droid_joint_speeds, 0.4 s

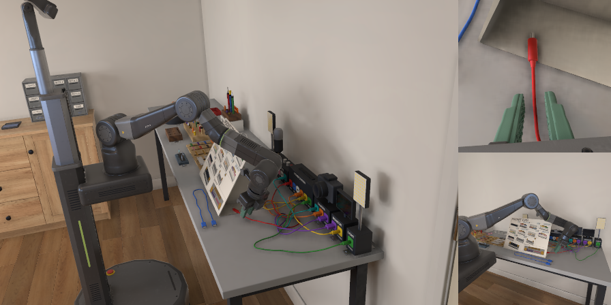R joints 48 79 35 11 93 -159, 459 -477 827, -15 46 -87, 95 32 0, 22. Torso joints 513. Base. Camera -18 -1761 1619, 29 88 -37, 94 -34 -7

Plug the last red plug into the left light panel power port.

[0.00, 0.04, -0.02, 0.00, -0.02, 0.00, 0.80, 0.000, 0.000, 0.000, 0.000]
